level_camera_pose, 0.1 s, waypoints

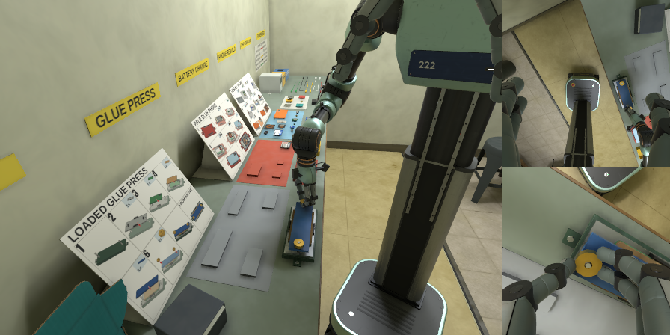R 152 602 775, 0 100 1, 32 1 -95, 22, tips 0 -19 146, 12 19 147, -12 20 147. L 162 73 295, 0 100 0, -78 0 63, 126, tips 0 75 145, 12 -74 147, -12 -74 147. Base. Camera 663, -3 51 86, 100 5 0
R538650444500600501532501405022t500500500i500500500m500500500 L540518324500600500422500563126t500500500i500500500m500500500 B500500500

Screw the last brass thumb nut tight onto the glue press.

R538651444501600501537500407005t500526487i500480492m500481492 B501500500
